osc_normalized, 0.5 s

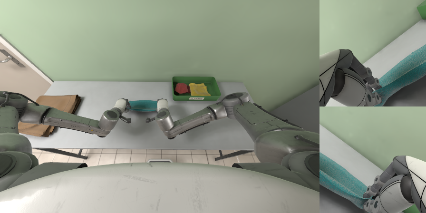R 516 -3 861, 32 1 -95, 95 1 32, 1, tips 16 38 135, 26 54 136, 7 56 137, -11 52 131. L 517 221 861, 32 -2 -95, -95 6 -32, 0, tips 17 -40 135, 26 -55 136, 7 -58 135, -12 -52 132. Base. Head 0 57. Camera 125 1 1496, 54 0 -84, 0 -100 0

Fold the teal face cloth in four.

[-0.120, -0.003, -0.175, -0.003, -0.061, -0.006, 1.00, 0.000, 0.000, -0.006, 0.000, 0.000, 0.000, 0.000, 0.000, 0.000, 0.000, 0.000, 0.000, -0.127, 0.002, -0.174, -0.008, -0.057, 0.002, 1.00, 0.000, 0.000, 0.000, 0.000, 0.000, 0.000, 0.000, 0.000, 0.000, 0.000, 0.000, 0.000, 0.000, 0.000, 0.000, 0.000, 0.000]
